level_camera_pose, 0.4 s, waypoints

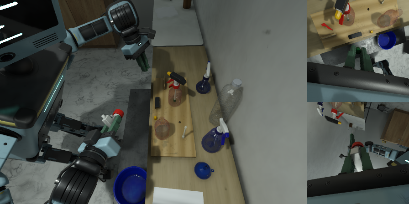R -143 436 246, 21 26 94, -87 49 6, 17. L -57 464 521, 29 94 -18, -53 -1 -85, 13. Base. Camera 720, -4 81 58, 100 5 0
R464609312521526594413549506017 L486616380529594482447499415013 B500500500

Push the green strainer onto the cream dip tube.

R464609312520526594413548505000 L486616380529594482448499415000 B500472501
